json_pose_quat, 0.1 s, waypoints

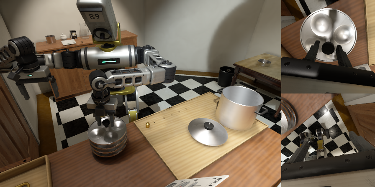R 340 -280 258, 0 0 -100, 0 -100 0, 110. L 434 -24 149, 0 0 -100, 24 97 0, 46. Base. Camera 968 60 638, -83 11 -55, 14 99 -2
{"right": {"position": [0.340, -0.280, 0.258], "rotation": [0.000, -1.000, 0.000, 0.000], "gripper": 0.110}, "left": {"position": [0.434, -0.024, 0.149], "rotation": [0.002, -0.120, -0.993, 0.000], "gripper": 0.046}, "base": [0.000, 0.000, 0.000]}

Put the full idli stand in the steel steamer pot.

{"right": {"position": [0.339, -0.280, 0.258]}, "left": {"position": [0.433, -0.024, 0.149], "rotation": [0.002, 0.124, -0.992, 0.001]}}
